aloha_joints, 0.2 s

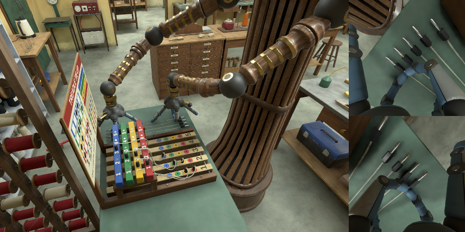R joints 51 63 -103 59 75 -63 130, 740 -451 1, 3 6 -100, -44 -90 -7, 0, tips 0 -9 163, 142 0 161, 0 10 163, -146 0 158. L joints -19 56 -98 72 57 -77 -20, 413 -291 0, 3 6 -100, 46 89 7, 0, tips 0 9 163, 146 0 157, 0 -10 162, -146 0 158. Torso joints 501. Base. Camera 1078 470 853, -51 -58 -63, -75 66 -1
[-0.323, 0.978, -1.715, 1.252, 1.003, -1.342, -0.341, 0.00, 0.000, 0.009, 0.163, 0.146, 0.000, 0.157, 0.000, -0.010, 0.162, -0.146, 0.000, 0.158, 0.894, 1.099, -1.802, 1.032, 1.307, -1.103, 2.263, 0.00, 0.000, -0.009, 0.163, 0.142, 0.000, 0.161, 0.000, 0.010, 0.163, -0.146, 0.000, 0.158, 0.501, 0.000, 0.000, 0.000]

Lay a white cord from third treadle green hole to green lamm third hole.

[-0.325, 0.977, -1.715, 1.248, 1.004, -1.342, -0.343, 0.00, 0.000, 0.004, 0.163, 0.146, 0.000, 0.158, 0.000, -0.005, 0.164, -0.146, 0.000, 0.158, 0.893, 1.098, -1.801, 1.027, 1.309, -1.101, 2.260, 0.00, 0.000, -0.004, 0.163, 0.146, 0.000, 0.158, 0.000, 0.005, 0.164, -0.146, 0.000, 0.158, 0.501, 0.000, 0.000, 0.000]
